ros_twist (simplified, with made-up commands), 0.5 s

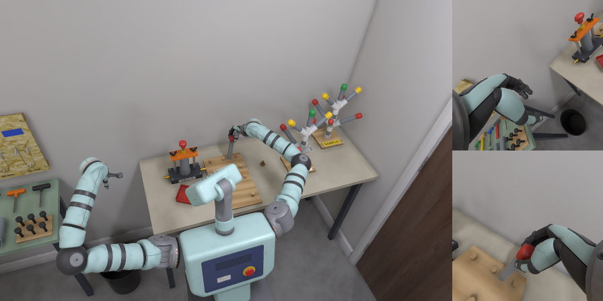R 695 -242 168, 6 33 -94, 100 -3 5, 25, tips 12 20 104, 20 56 105, 5 58 106. L 419 382 362, 0 0 -100, -100 0 0, 40, tips 12 -13 105, 20 -66 106, 5 -65 105. Base. Camera -509 231 1417, 65 -24 -72, -31 -95 3

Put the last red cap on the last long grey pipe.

right_twist: {linear: {x: 0.000, y: 0.002, z: -0.024}, angular: {x: 0.00, y: 0.00, z: 0.00}}
right_gripper: {position: 0.010}
right_thumb: {thumb_x: 0.000, thumb_y: 0.000, thumb_z: 0.000}
right_index: {index_x: 0.000, index_y: 0.000, index_z: 0.000}
right_middle: {middle_x: 0.000, middle_y: 0.000, middle_z: 0.000}
left_twist: {linear: {x: 0.000, y: 0.000, z: 0.000}, angular: {x: 0.00, y: 0.00, z: 0.00}}
left_gripper: {position: 0.041}
left_thumb: {thumb_x: 0.000, thumb_y: 0.000, thumb_z: 0.000}
left_index: {index_x: 0.000, index_y: 0.000, index_z: 0.000}
left_middle: {middle_x: 0.000, middle_y: 0.000, middle_z: 0.000}
cmd_vel: {linear: {x: 0.000, y: 0.000}, angular: {z: 0.000}}
